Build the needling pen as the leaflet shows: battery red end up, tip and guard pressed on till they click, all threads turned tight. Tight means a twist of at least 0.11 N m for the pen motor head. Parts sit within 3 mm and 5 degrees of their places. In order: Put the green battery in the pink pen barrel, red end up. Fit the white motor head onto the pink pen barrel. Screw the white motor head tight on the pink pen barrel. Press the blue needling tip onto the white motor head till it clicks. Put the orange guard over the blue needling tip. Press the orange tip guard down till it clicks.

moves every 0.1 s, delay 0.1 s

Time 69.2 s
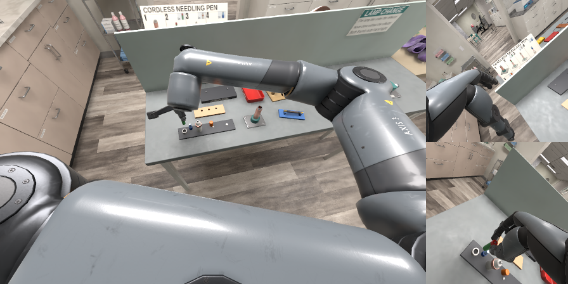C561 R475603335500600500468500595001t517534623i525560624m506544566r487541559e574549304 L432526360500600500509500400096t517513622i529394623m506393625r482393621e384518271 E510562

R543471510499509500500t501505499i500495499
R546476511499510500500t501506498i500494498m500501499r500501499
R547479512500510500500t501507498i499493498m500501498r500501498
R548481512500510500500t501508498i499492497m500500497e532493484
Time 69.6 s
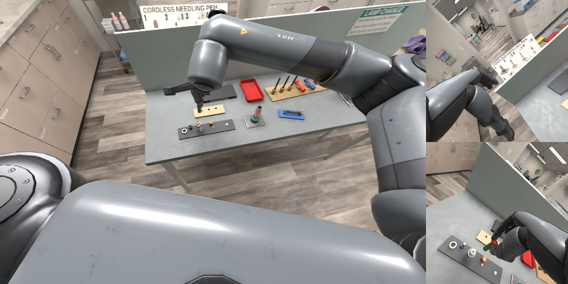C561 R493591340499600500482500598001t517535623i525559624m506544566r487542559e589543299 L432526360500600500509500400096t517513622i529394623m506393625r482393621e383518271 E510562

R549482511500510499500t501509498i499491497m500500498e532494481
R551486510500510499500r500500499
R551489511499510499500t502509497i499491497
R551495510499510500500t503509497
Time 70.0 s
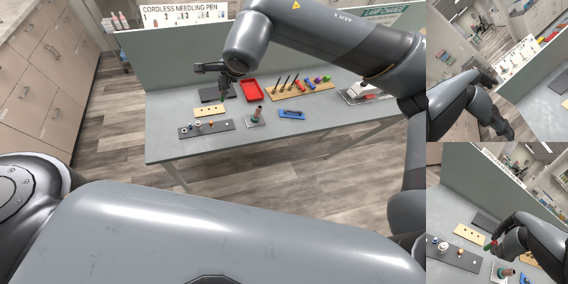C561 R515584345500600500497500600000t516535623i525559624m506545564r486542557e602540290 L432525360500600500509500400096t517513622i529394623m506393625r482393621e383518271 E510562

R551500510500510500500t503506498i500494498
R551506509500510499500t503503499i500496499m500500501r500500501
R548511508500509499500m500500502r500500502
R540516507500507500500t502504499r500499502
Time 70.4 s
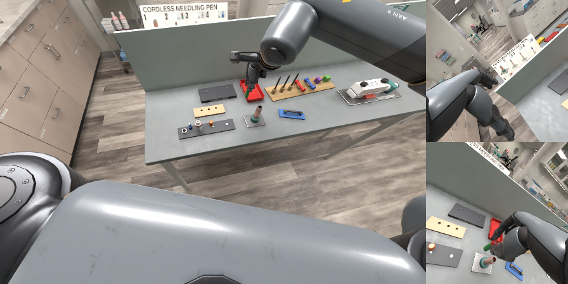C561 R537585349500600500512500599001t517534623i525559625m506545564r486542557e613540279 L432525360500600500509500400096t517513622i529394623m506393625r482393621e383518271 E510562

R532519505500506500500t501504499m500500502r500499502
R521519503500504499500
R512518502
R505514501
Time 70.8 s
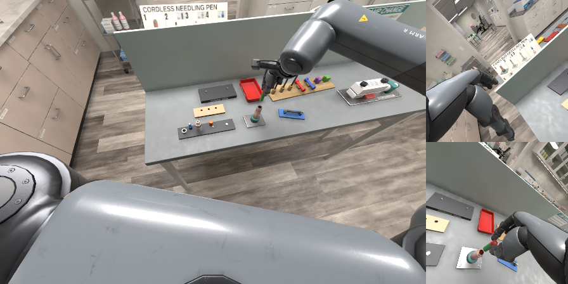C561 R549593351500600500519500598002t517534623i525559625m506545567r487541559e617542274 L432525360500600500509500400096t517513622i529394623m506393625r482393621e383518271 E510562

R501509501501501500500
R499505500
R500502499500500500500
hold
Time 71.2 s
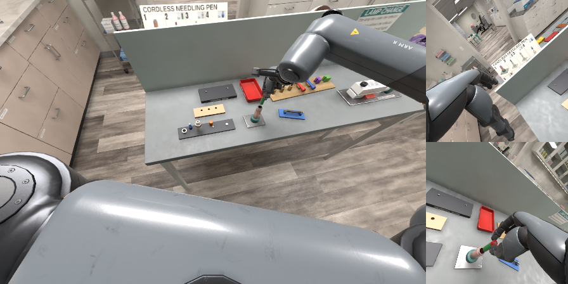C561 R550596351500600500520500598002t517534623i525559625m506545567r487541560e617543273 L432525360500600500509500400096t517513622i529394623m506393625r482393621e383518271 E510562

hold
hold
R499501500
R499503499501500500500
R499505499502500499500
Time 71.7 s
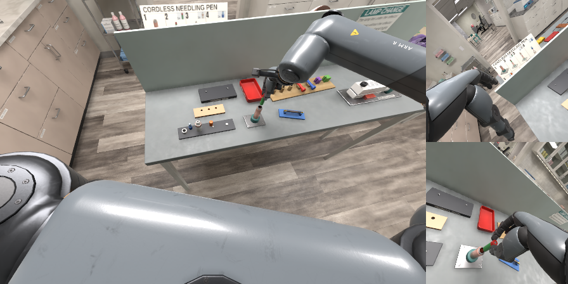C561 R549597351500600500520500598002t517534623i525559625m506545567r487541560e617543273 L432525360500600500509500400096t517513622i529394623m506393625r482393621e383518271 E510562

R500506498503500499500
R499505498
R499505498502500500500
R500505499
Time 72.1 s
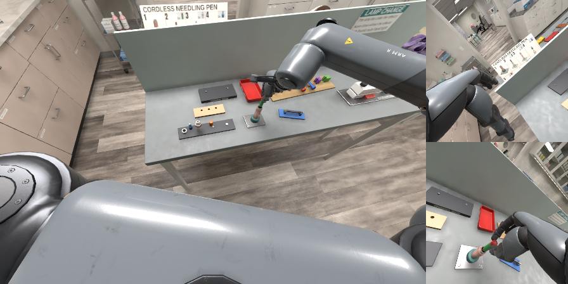C561 R549599351501600503520496598002t517534623i525559625m506545567r487541560e617544273 L432525360500600500509500400096t517513622i529394623m506393625r482393621e383518271 E510562

R500505500
R500505500
R500505500
R500505500
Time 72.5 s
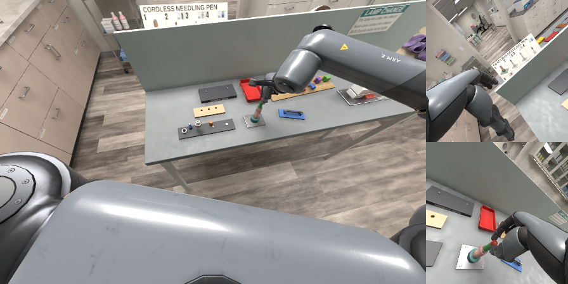C561 R549601351501600504519496598002t517534623i525559625m506545567r487541560e618545273 L432525360500600500509500400096t517513622i529394623m506393625r482393621e383518271 E510562

R500505500
R500505500
R500505500
R500505500
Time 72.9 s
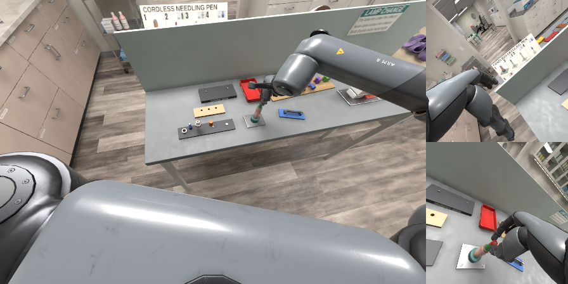C561 R549604351501600504520496598002t517534623i525559625m506545567r487541560e617546273 L432525360500600500509500400096t517513622i529394623m506393625r482393621e383518271 E510562

R500505500
R500504500
R500504500
R500505499
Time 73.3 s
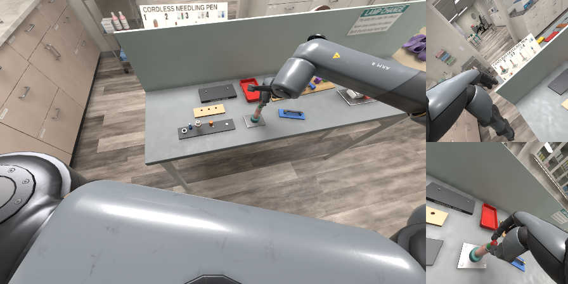C561 R549606351501600504520496598002t517534623i525559625m506545567r487541560e617547273 L432525360500600500509500400096t517513622i529394623m506393625r482393621e383518271 E510562

R500505499
R500505500
R500505500
R500505500
